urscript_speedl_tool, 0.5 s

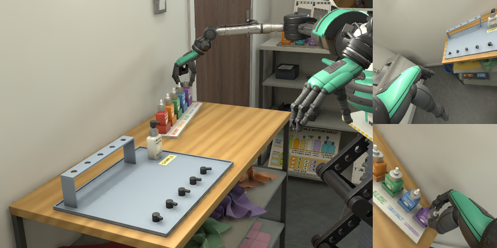R -22 533 1930, 1 100 0, -100 1 4, 22, tips 15 27 124, 24 63 125, 7 64 125, -10 40 60, -21 39 54. L 272 362 981, 0 100 0, 99 0 16, 96, tips 15 12 123, 21 -106 124, 4 -106 125, -13 -107 122, -28 -104 102. Base. Camera 636, -1 34 94, 100 3 0

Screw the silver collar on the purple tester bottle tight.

speedl(in_tool([0.001, -0.001, 0.001, -0.01, 0.01, 1.69]), a=5) # right
rq_move(236) # right
set_thumb([0.000, 0.000, 0.000]) # right
set_index([0.000, 0.000, 0.000]) # right
set_middle([0.000, 0.000, 0.000]) # right
set_ring([0.000, 0.002, -0.004]) # right
set_little([-0.001, 0.003, -0.004]) # right
speedl(in_tool([0.000, 0.000, 0.000, 0.00, 0.00, 0.00]), a=5) # left
rq_move(0) # left
set_thumb([0.000, 0.000, 0.000]) # left
set_index([0.000, 0.000, 0.000]) # left
set_middle([0.000, 0.000, 0.000]) # left
set_ring([0.000, 0.000, 0.000]) # left
set_little([0.000, 0.000, 0.000]) # left
set_base([0.000, 0.000, 0.000])
